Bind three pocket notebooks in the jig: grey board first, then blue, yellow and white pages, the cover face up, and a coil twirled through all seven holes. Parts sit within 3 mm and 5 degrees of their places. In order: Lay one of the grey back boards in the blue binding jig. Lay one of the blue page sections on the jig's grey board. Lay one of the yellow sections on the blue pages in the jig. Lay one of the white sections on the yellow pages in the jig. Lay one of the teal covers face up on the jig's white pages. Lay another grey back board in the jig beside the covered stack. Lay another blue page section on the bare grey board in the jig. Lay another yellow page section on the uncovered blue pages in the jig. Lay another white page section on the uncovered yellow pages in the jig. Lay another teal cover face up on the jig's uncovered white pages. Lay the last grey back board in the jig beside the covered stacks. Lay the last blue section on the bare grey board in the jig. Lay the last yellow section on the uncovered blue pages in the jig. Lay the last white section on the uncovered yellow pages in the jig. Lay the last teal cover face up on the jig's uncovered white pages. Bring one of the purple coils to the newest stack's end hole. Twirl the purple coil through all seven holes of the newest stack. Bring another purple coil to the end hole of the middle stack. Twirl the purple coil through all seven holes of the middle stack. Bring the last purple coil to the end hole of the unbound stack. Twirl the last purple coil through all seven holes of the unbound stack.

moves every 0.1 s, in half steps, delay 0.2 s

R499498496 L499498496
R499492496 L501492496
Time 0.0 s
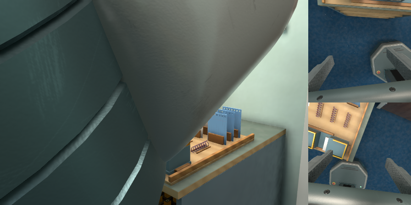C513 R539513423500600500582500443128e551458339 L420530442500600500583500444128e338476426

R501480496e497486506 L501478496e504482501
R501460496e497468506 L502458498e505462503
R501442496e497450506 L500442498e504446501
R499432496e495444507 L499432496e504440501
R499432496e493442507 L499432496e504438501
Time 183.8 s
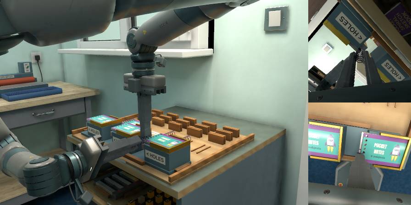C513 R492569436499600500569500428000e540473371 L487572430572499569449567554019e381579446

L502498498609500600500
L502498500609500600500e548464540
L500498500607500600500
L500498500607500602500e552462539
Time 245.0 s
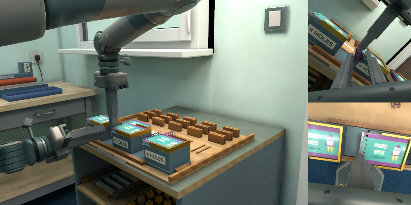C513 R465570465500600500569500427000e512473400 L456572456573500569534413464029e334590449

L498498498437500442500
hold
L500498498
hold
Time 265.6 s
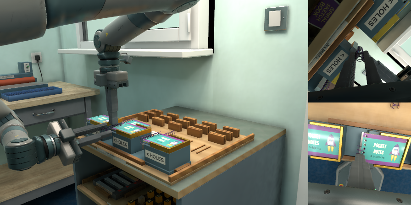C513 R465569465501600500569500427000e512473400 L461572461572500569457422545020e365571483

R497506496 L502498498537500535500
hold
hold
R500500498
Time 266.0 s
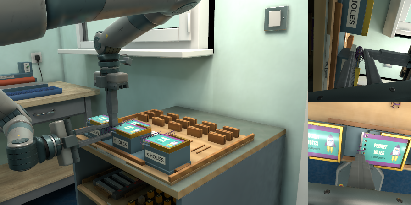C513 R465570465501600500569500427000e512473400 L461572460572500569480404521020e369568486

hold
hold
L500498498500500500509
hold
hold
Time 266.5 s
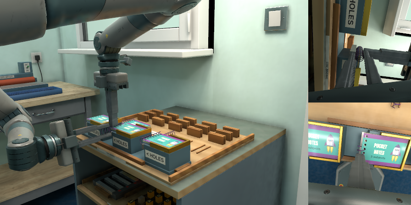C513 R465570465501600500569500427000e512473400 L461572461572500569481404520029e369568486

hold
L500498498481500482500
L498498498449500451500
L497498496416500421500e459528477
L495498497398500403500
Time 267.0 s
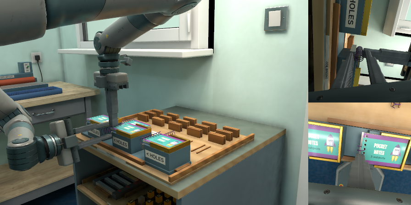C513 R465570465501600500569500427000e512473400 L461572461572500569477406525029e368569485

L497498496390500394500e451532468
L497498496388500392500
L497498496386500393500e455530464
L497498496386500393500
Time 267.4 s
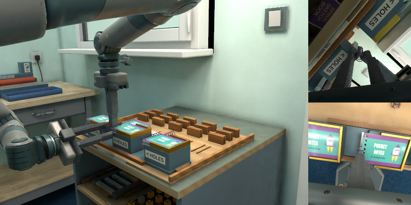C513 R465570465501600500569500427000e512473400 L461572460572500569438455565029e360575480

L497498496386500393500e459528463
L498498498386498393500
L498498498386498393500e462524461
L497498496386498393500
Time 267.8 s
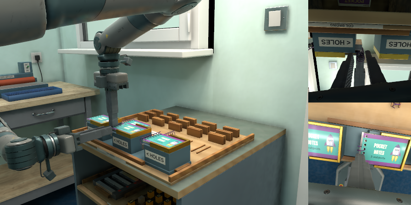C513 R465570465501600500569500427000e512474400 L461572460572501569436539567029e353580473

L497498496386498391500e466522460
L497498496386498391500
L497498496386500391500e468520460
L497500496386500393500
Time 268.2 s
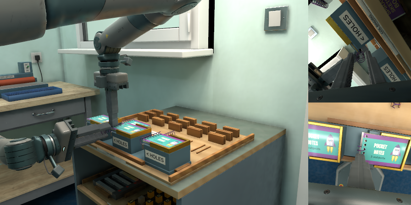C513 R465570465501600500569500427000e512473400 L460572460572501569479595521029e347583466

L497498496386500393500e468518458
L497498496386500393500
L498498498386500393500e472516455
L496498499386498393500
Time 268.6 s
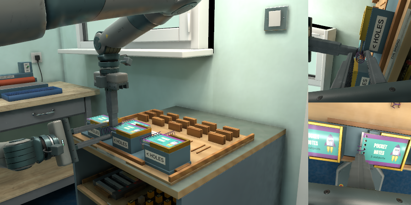C513 R465570465501600500569500427000e512473400 L460572460572501569537584461029e342587459

L498498498386498393500e475516453
L497498496386500393500
L497498496386500393500e475512453
L497500496386500393500
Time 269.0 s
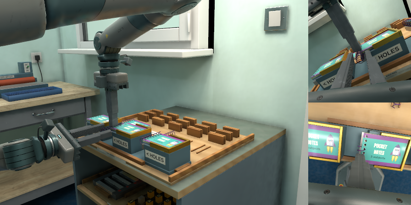C513 R465570465501600500569500427000e512474400 L460572460572500569568514428029e337590450

L497498496386500393500e478512446
L497498496386500393500
L497498496386500393500e478510444
L497500496386500393500
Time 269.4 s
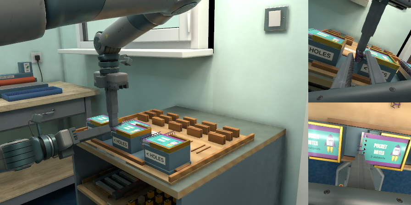C513 R465570465501600500569500427000e512474400 L459572460572500569552434446029e333592441

L497500496405500410500e485508454
L498498498437500442500
L498498498
hold
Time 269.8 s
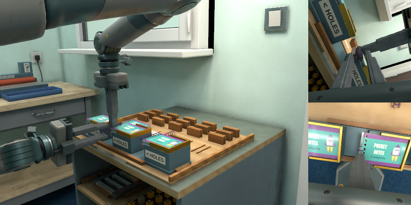C513 R465570465501600500569500427000e512474400 L459572459573500569503400497029e331593433

hold
hold
L500498498500500500489
hold
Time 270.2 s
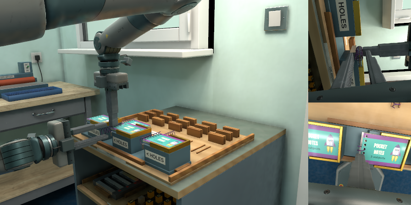C513 R465570465501600500569500427000e512474400 L459572459573500569495400506029e330593432

hold
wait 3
L500498498504500501500
R499494496 L500498498518500516500
R499490496 L500498500537500533500
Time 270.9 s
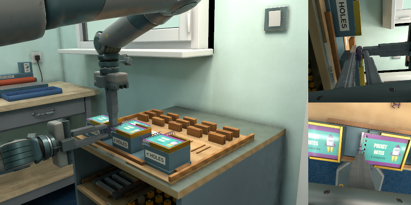C513 R465570465501600500569500427000e512474400 L459572459573501569495400506019e330593432

R498488498 L500498500563500558500e512494541
L502498500586502579500
L502498500599502591500e521490562
R500498498 L502500500607500598500
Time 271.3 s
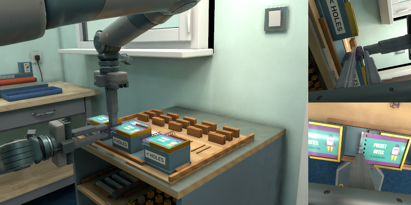C513 R465569465501600500569500427000e512473400 L459572459573500569516403484019e331592437

L502500500609500600500e525488561
L502498500609500600500
L500498500609500600500e527484561
L500498500607500600500
